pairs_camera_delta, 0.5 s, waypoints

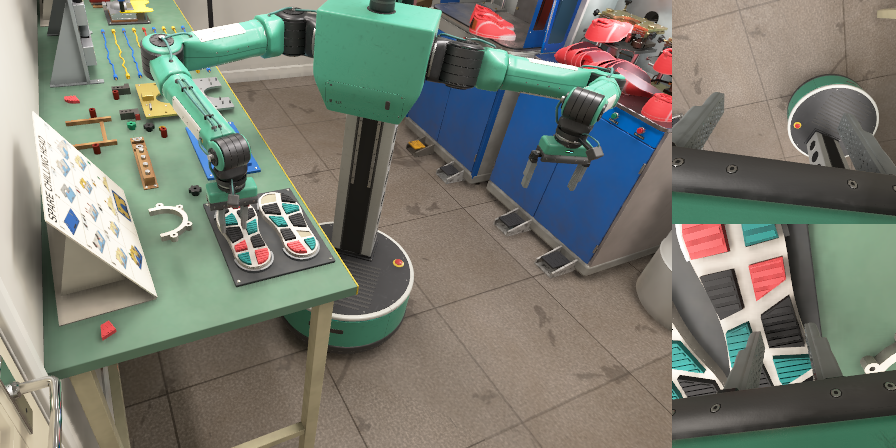R -251 3 1203, -10 77 64, -92 18 -35, 39. L 530 -101 1222, -9 77 64, -100 -5 -8, 110. Base. Camera 1700, 9 -77 -63

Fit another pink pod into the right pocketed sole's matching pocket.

R: position x=-63 y=-111 z=-1 rotation rx=-0.4 ry=+12.7 rz=+11.7 grip=+9 | L: position x=+0 y=-1 z=+0 | base forward=+0 left=+0 turn_left=+0.0
